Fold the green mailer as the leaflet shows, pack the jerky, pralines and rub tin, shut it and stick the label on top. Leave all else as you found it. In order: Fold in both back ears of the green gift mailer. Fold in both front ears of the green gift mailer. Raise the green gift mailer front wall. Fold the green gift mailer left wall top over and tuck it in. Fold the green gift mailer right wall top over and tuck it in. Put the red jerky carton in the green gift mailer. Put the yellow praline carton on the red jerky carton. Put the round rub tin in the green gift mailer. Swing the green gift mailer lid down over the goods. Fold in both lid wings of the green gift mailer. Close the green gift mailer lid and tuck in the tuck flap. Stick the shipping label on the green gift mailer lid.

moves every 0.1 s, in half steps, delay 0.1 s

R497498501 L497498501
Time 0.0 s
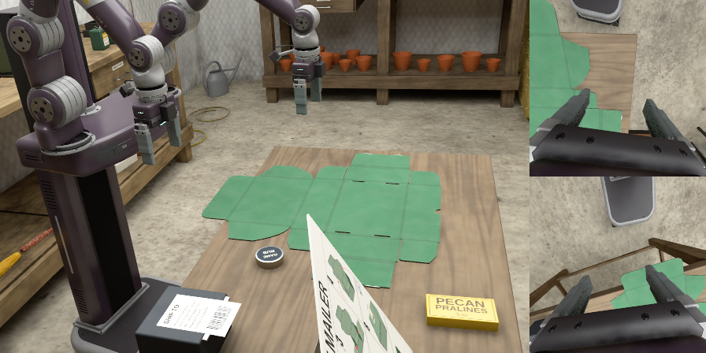C526 R430620532500600501543499590094e382513546 L518621598500600500544500590094e461530618

R497496501 L498494499
R498488499e500488500 L498486499e500490500
R498474499e503476499 L498474499e502476501
R497464501e503462499 L499464502e503464499
R497454501e500456500 L497454501e500458500
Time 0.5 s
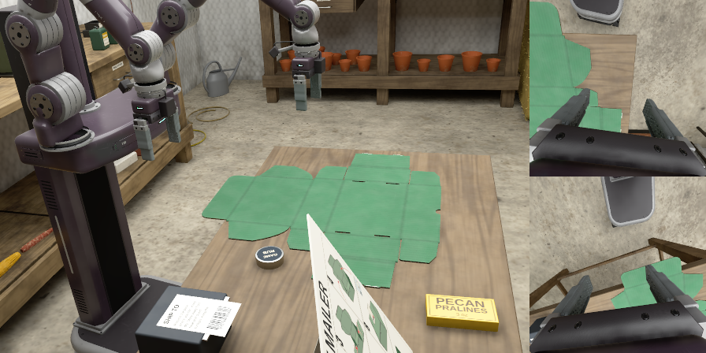C526 R430616532500600501543499590094e382510546 L518617597500600500544500590094e461528618

R497444501e493456501 L497444501e497454501
R497446501e495456502 L497444501e497454501
R500452500e500456500 L497450501e500456500
R500458500e504458500 L498456499e503458499
R500456500e503456499 L500458500e503458499
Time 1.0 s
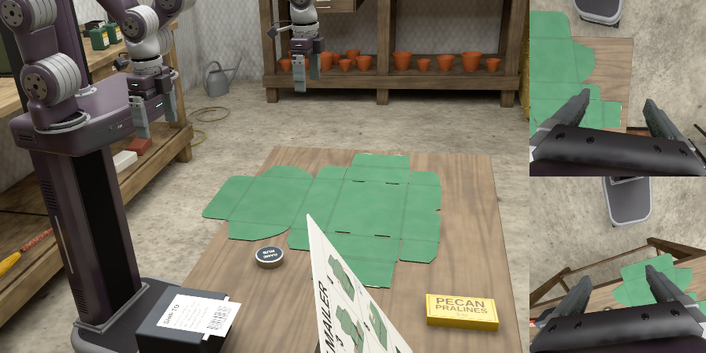C526 R430603532500600501543499590094e381499547 L518604598500600500544500590094e460516618

R497454501e500454500 L499456502e502458501
R497454501e500456500 L497454501e500456500
R497456501e503456499 L497454501e500456500
R497456501e503456499 L498454499e501456498
R498454499e503456499 L498454499e500456500
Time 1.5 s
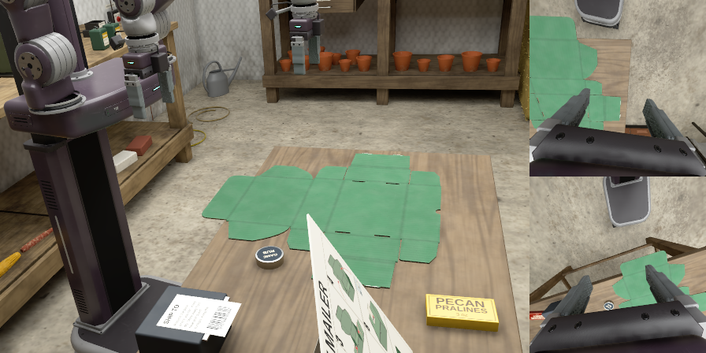C526 R430591532500600501543499590094e381487547 L518593598500600500544500590094e460505618

R498456499e503456499 L497456501e500456500
R497454501e500456500 L497454501e500456500
R497454501e500456500 L497454501e500456500
R497456501e503456499 L497454501e500458500
R498460499e505458498 L497458501e503460499
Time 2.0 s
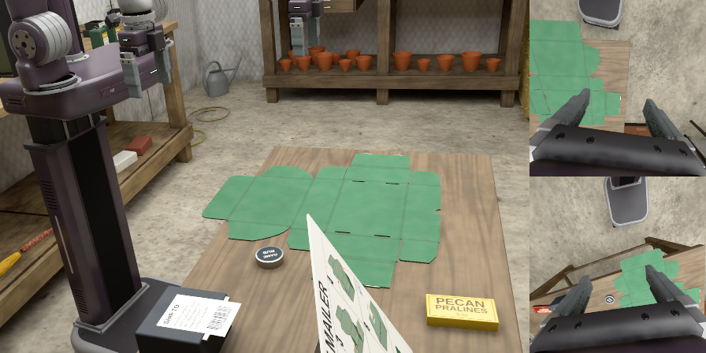C526 R430580532500600501543499590094e381476547 L518581598500600500544500590094e460493618

R498468499e510462497 L498468499e505464498
R497478501e508470497 L498478499e505472498
R497490501
hold
hold
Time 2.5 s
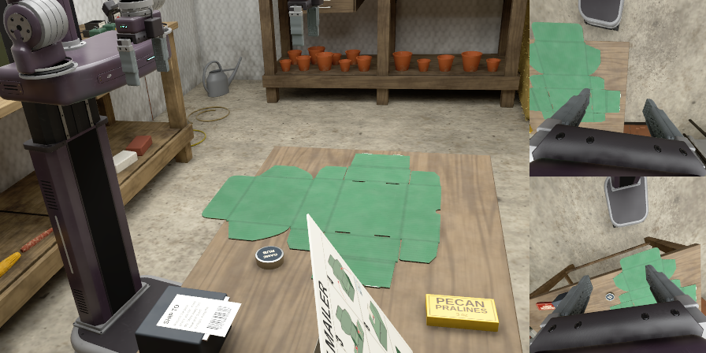C526 R430574532500600501543499590094e383467546 L518575597500600500544500590094e461485617

hold
hold
B501500501
B509500504
B521501511
B536502518
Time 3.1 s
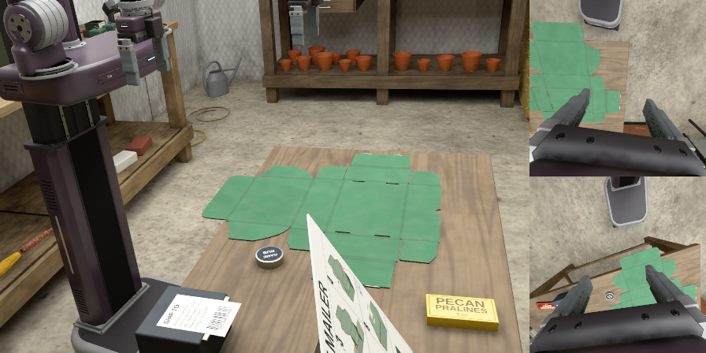C526 R431574532500600501543499590094e384467546 L518575598500600500544500590094e462485617

B546503524
B554503527
B557503529
B555503528
B549503525
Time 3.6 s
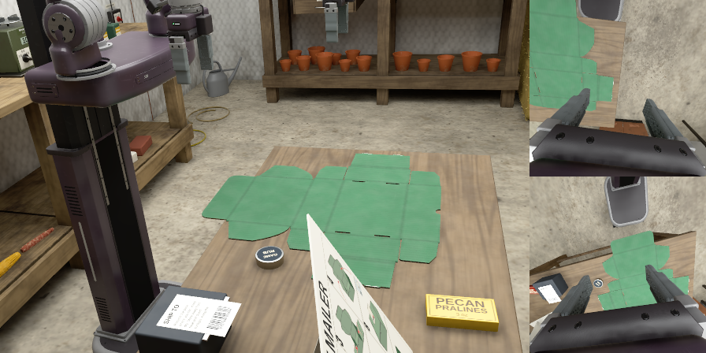C526 R460574528500600501535499594094e411467538 L542576601500600500536500593094e482485616

B539503520
B527502514
B512501506
hold
hold
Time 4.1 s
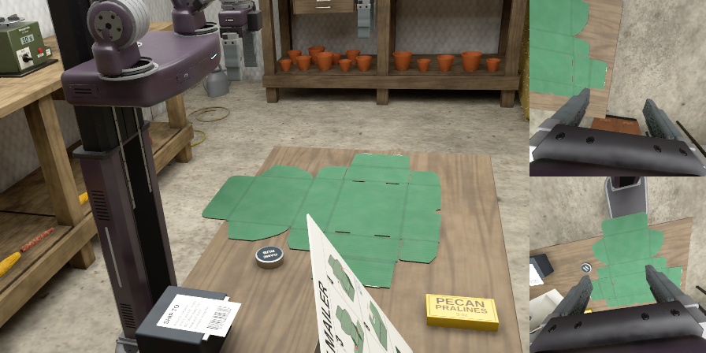C526 R482574527499600501529499596094e430467534 L559576605500600500530500595094e497484616

hold
hold
hold
hold
hold
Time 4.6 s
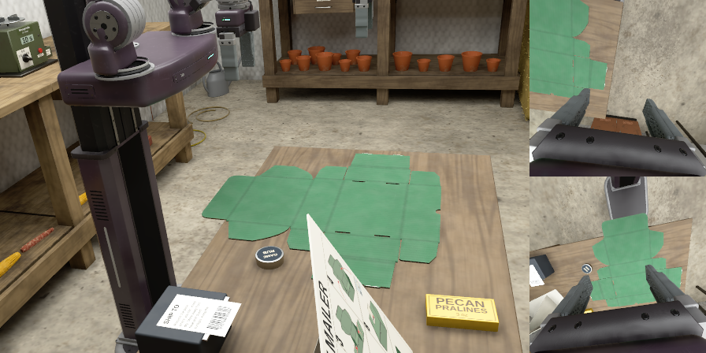C526 R480574527500600501529499596094e431467534 L557575605500600500530500595094e498485616

hold
hold
hold
R511530472500500500460 L489536485500500500460
R525560443500500500460 L475572471500500500460
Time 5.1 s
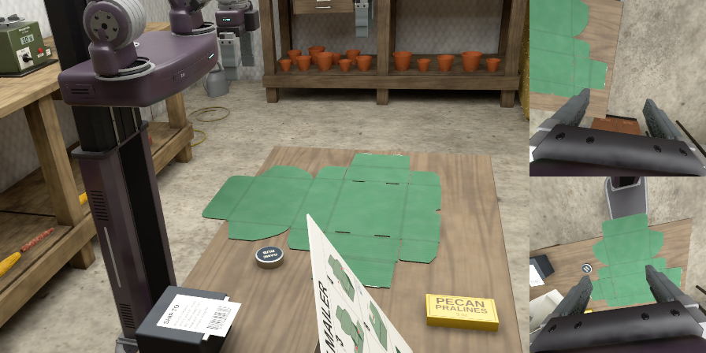C526 R480574527500600501529499596094e431467534 L557575605500600500530500595094e498485616

R531576428500500500460 L468590461500500500460
R529576428500500500460 L470588462500500500460
R526574429498500499463 L467588463500500500460
R526574431 L464586466500500500476
R526572431 L466584467
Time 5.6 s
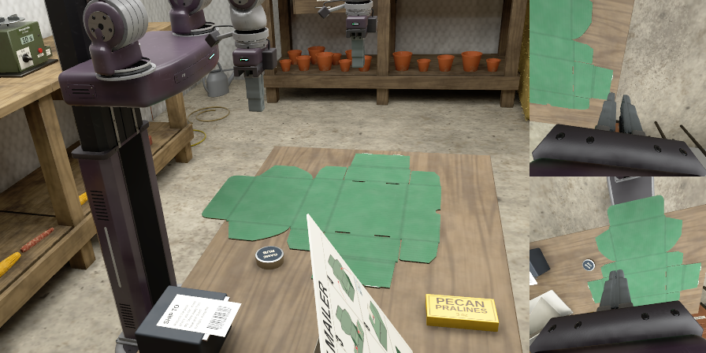C526 R488592510499600501530499596000e451477523 L551597596500600501530499595013e502492610

R528574429 L468586466
R529576428 L468590466
R528574429 L470588467
R528574429 L470588467
R528574429 L473586470498498499500
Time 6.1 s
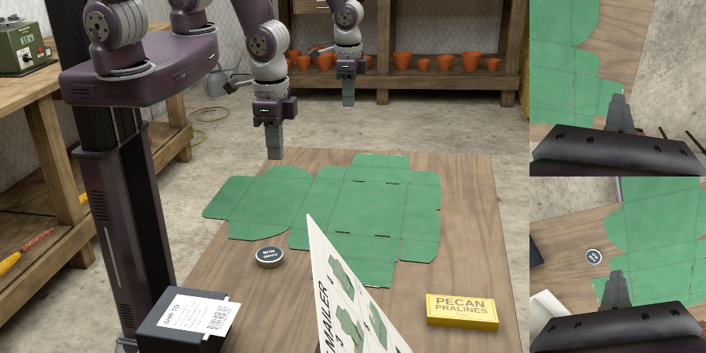C526 R496612492499600501529499596000e466493508 L543620587500600501530499595000e508505601

R528576431 L480580479
R525578437 L487568488
R518574455 L493550495
R512568475 L496536499
R506554491 L499518502
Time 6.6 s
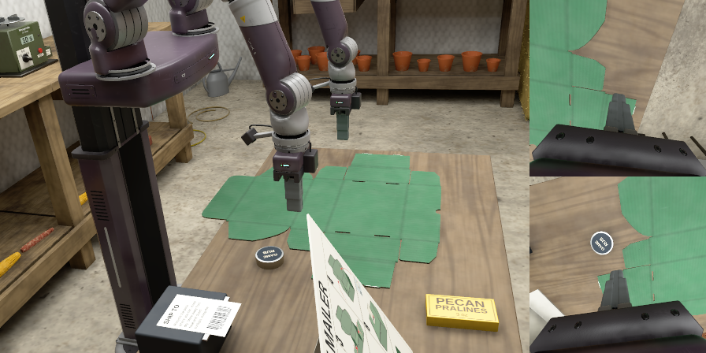C526 R503632476499600501529499596000e474514496 L539640581499600500529500596000e512520594

R502538501
R499518504
hold
hold
R500498500
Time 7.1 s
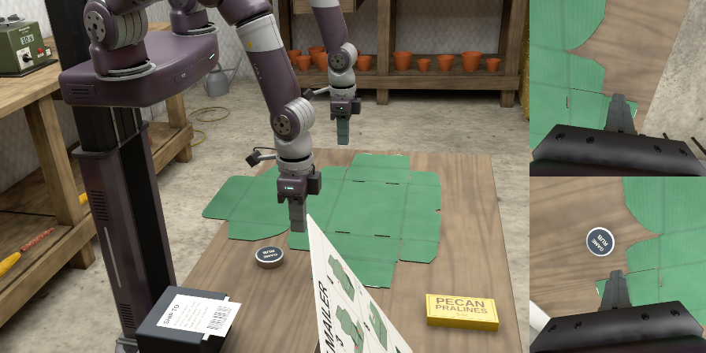C526 R504641475500600500529500596000e476522494 L539643581500600500529500596000e512522594

hold
hold
L497498501
R499496504 L497496503
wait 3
R500520504 L491518490
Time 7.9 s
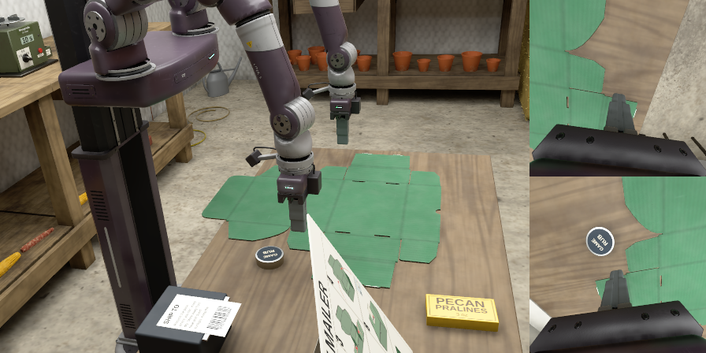C526 R504641475500600500529500596000e476522494 L539642582500600500529500596000e512522594

R504544506 L485540479
R504556506500502500500 L486558481500502500500
R501554503 L495560491
R499542504 L496548500
R499528504 L497530503
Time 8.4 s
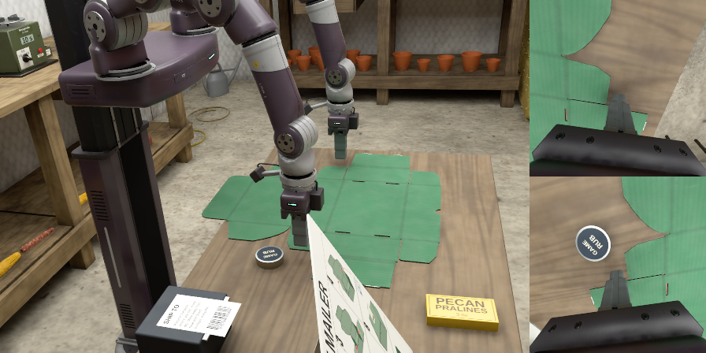C526 R505652476499600501530500595000e478531493 L537653578499600500530500595000e513532591

R499518502 L497518503499500497500
R499514502 L499518502
R500510500498500499500 L499520502
hold
hold
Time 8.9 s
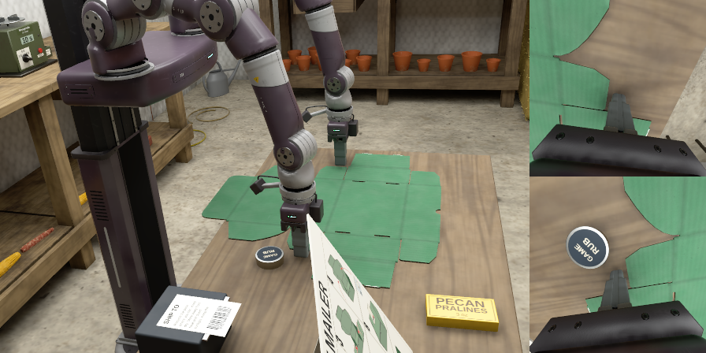C526 R504657476500600500530500595000e479537493 L537656578500600500530500595000e513535591

hold
hold
hold
R504498501
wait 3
R502502501
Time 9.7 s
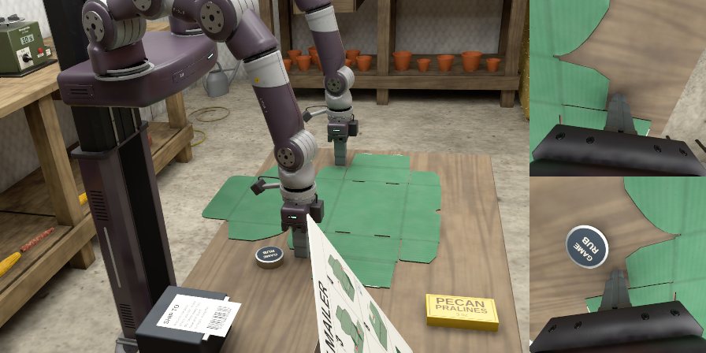C526 R504657476500600500530500595000e479537493 L537656578500600500530500595000e513535591

R502506501
hold
hold
hold
R503502503 L498506499
R505500509 L496496494
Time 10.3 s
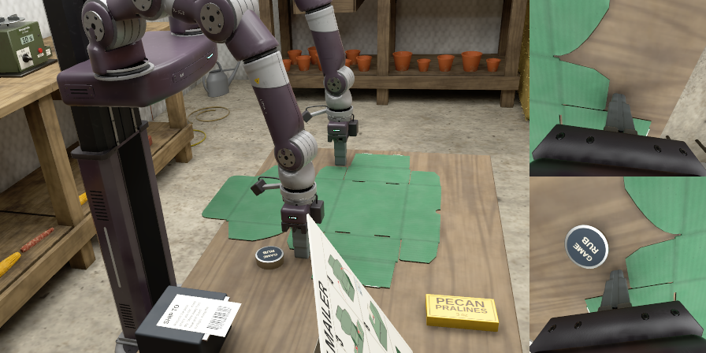C526 R504658476500600500530500595000e479537493 L537656578500600500530500595000e513535590

R506500513 L496494490
R503500514 L494494489
R501500513
L498496499
L499498502
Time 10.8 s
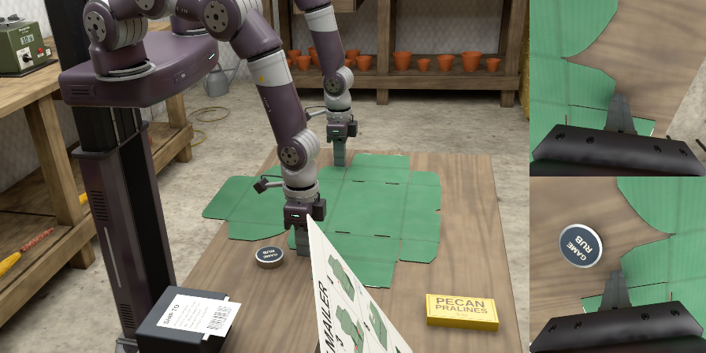C526 R506658478500600500530500595000e480537495 L536656576500600500530500595000e512534589

hold
hold
R500500504 L498500499499498502500
R500500506 L497502497
hold
hold
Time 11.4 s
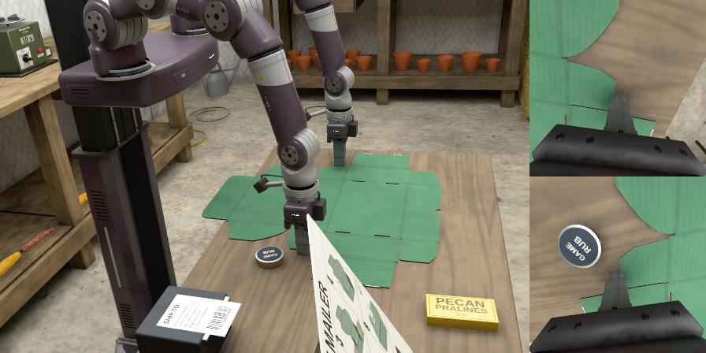C526 R506658478500600499530501595000e480537495 L536656576500600500529500596000e512534589

R500500506503500499500
hold
hold
hold
R500494506 L499494497
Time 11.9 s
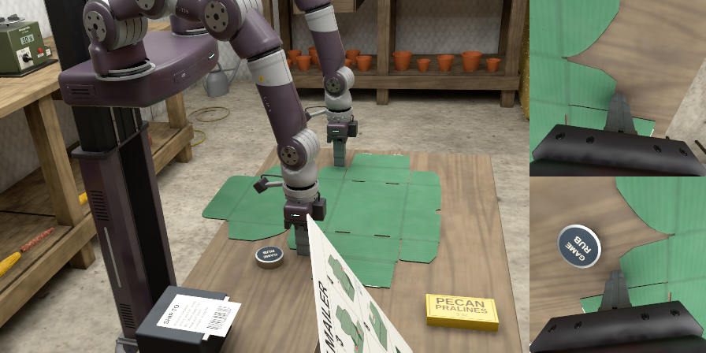C526 R506658478500600500530500595000e480537495 L536656576500600500529500596000e512534589

R500486506 L499486497
R500478506 L497478497
R499472508 L496474494
R500468511 L495470491
R501468513 L496468490
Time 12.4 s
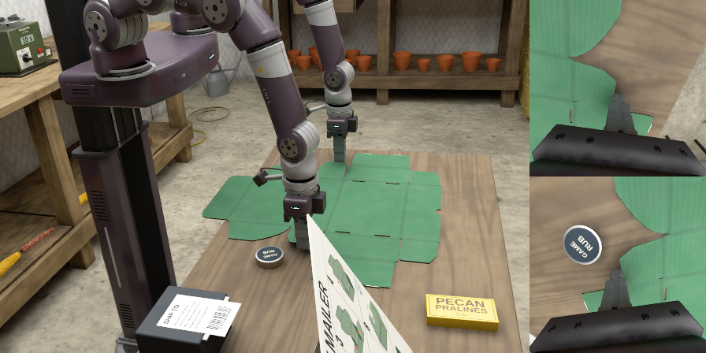C526 R506653479500600500530500595000e479533495 L536651575500600500529500596000e512531589

R502470516 L494470487
R503472519 L494472487
L495482491
hold
R499498504 L498500499
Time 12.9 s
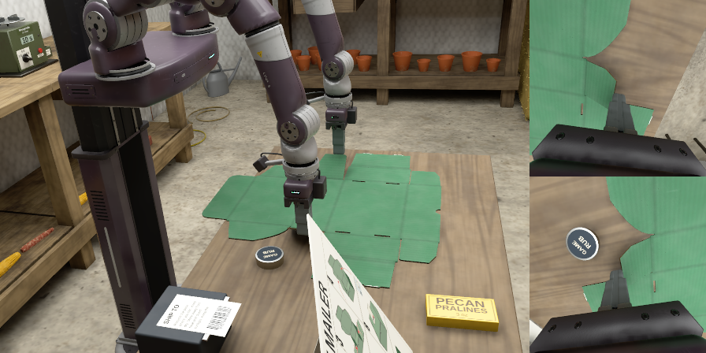C526 R507647481500600500530500595000e479527497 L535645573500600500529500596000e510525588

hold
hold
R496502494 L501502509
R493510486500498500500 L503510519
R491528484 L504530523
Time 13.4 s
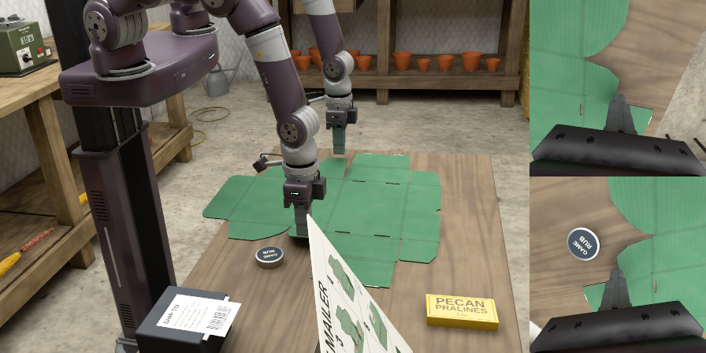C526 R506648480500600500530500595000e479527497 L536646574500600500529500596000e510525588

R493544486500500500500 L503548519
R494544493 L502544512
R499528502 L499528502
R501512509 L497512497
R500502511 L496504494
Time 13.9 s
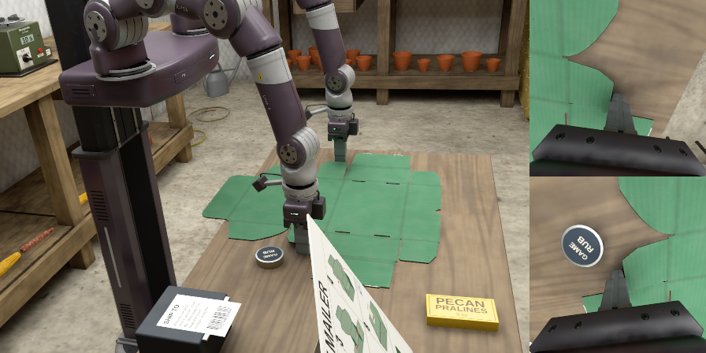C526 R505657478500600500530500596000e479535494 L536655576499600500529500596000e512533590

R500490511 L496490494
R501478509 L496478494
R502472512 L495472491
R502470516 L494470487
R503468519 L494468483
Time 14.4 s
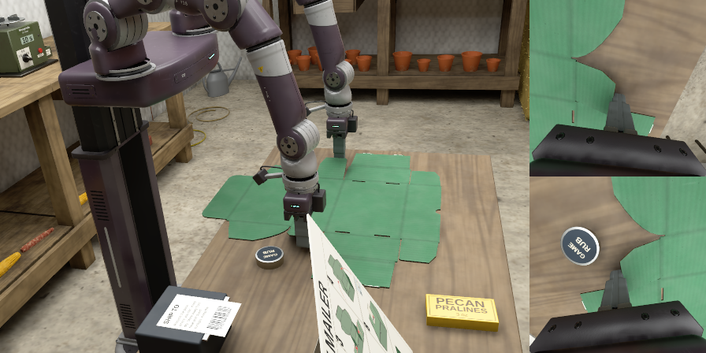C526 R506653480500600500530500596000e479533496 L536651574500600500529500596000e511531589

R506466524 L493466480
R508466529 L491466475
R508470533 L488468471
R509474536 L487474467
R509480538 L488480465
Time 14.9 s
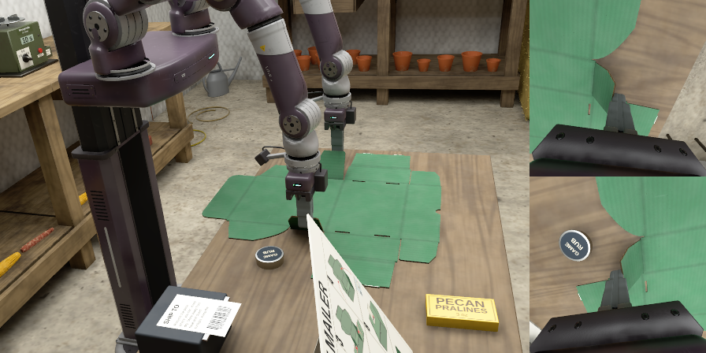C526 R508645486500600500530500596000e480525500 L534643568500600500529500596000e508524586

R510492539 L486492464
R512502539 L487502462
R513508542 L485508462
R513508544 L486510460
R512512546 L484514459
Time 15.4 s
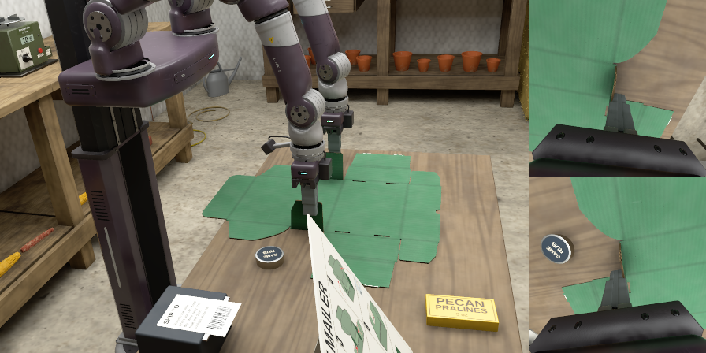C526 R511645496500600500530500595000e483523507 L531643558500600500529500596000e504524580

R513518544 L484518459
R512526539 L484526464
R510532534 L487532469
R509532527 L490534477
R505530519 L495530485
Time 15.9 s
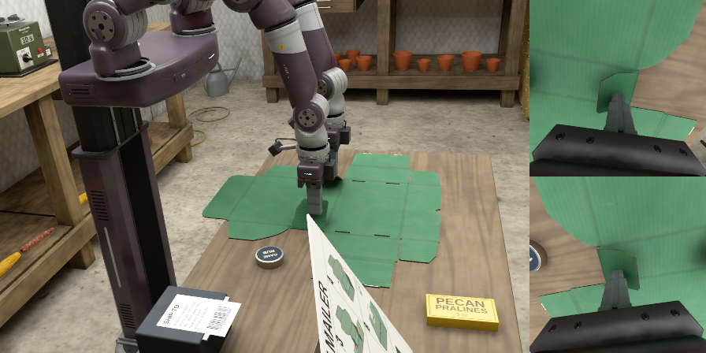C526 R514651506500600500530500596000e486528514 L527650548499600500529500596000e501532573

R503524510 L497524492
R500518506 L497518501
R497510514 L494510515
R492508531 L492506531
R484508556 L485506559
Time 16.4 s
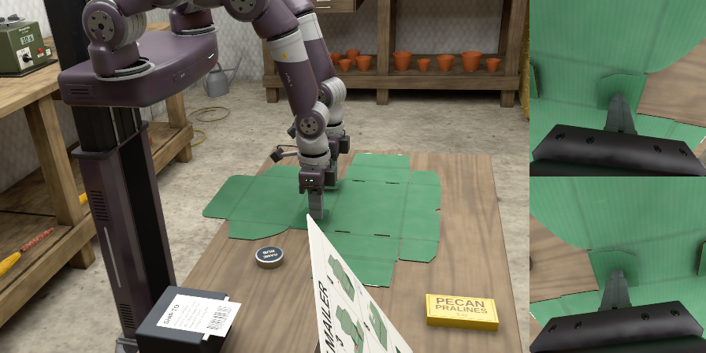C526 R514655509500600500530500595000e488533516 L527654547500600499529501596000e501537572

R478508577 L479506578
R471506589 L471504589
R464506591 L465504592
R458506584 L458504584
R451508575 L451504573
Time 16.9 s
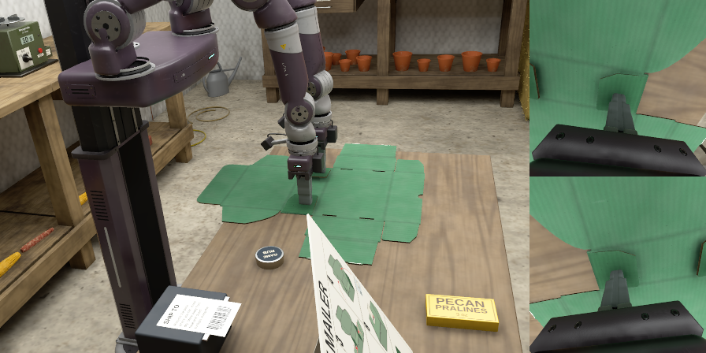C526 R508655528501600499530500595000e489530528 L521654567500600499529501596000e504531579

R450508560 L451504558
R454506544 L454504544
R463506528 L465504529
R471508519 L474504517
Re501510507 L481504510e485506511
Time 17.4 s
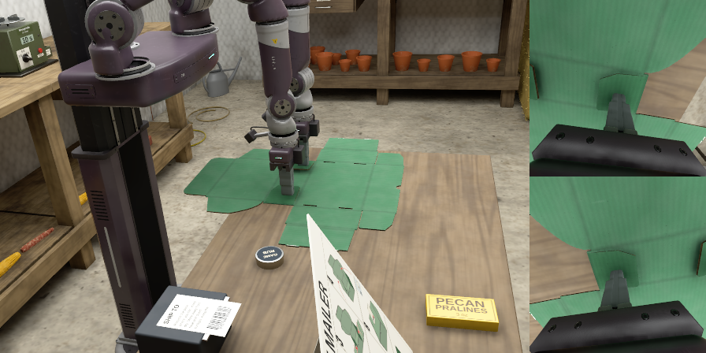C526 R498655539501600500530500595000e487528538 L511654578501600500529500596000e504528583

L490504504e490506509
Le497506503
hold
hold
R495470496 L501466507
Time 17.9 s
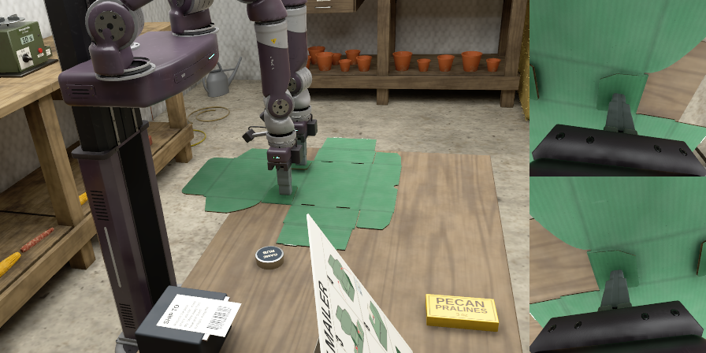C526 R498655539500600500530500595000e487528539 L510654578500600500529500596000e502528584

R501434486 L513432512
R520418471 L536416512
R534422458 L552424515
R544432451 L566432513
R550440445 L575440513
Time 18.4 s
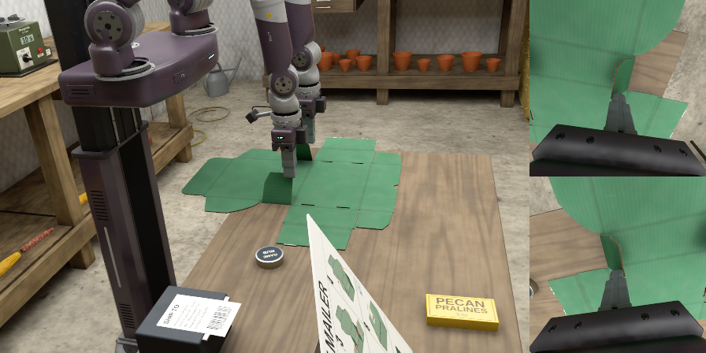C526 R503639533500600500530500596000e484516534 L518638581500600499529501596000e502515590

R557470434 L583470518
R561500423 L594502525
R563520418 L599520527
R566522417 L603522528
R564522416 L603522528
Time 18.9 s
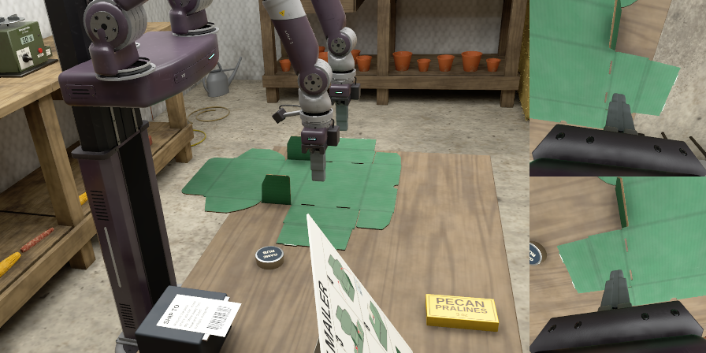C526 R519637515499600501530499596000e485516522 L542635587499600500529501596000e509516599

R562520415 L600522529
R561526417 L597526528
R558536424 L591538526
R542562450 L563564515
R522582477 L530584506
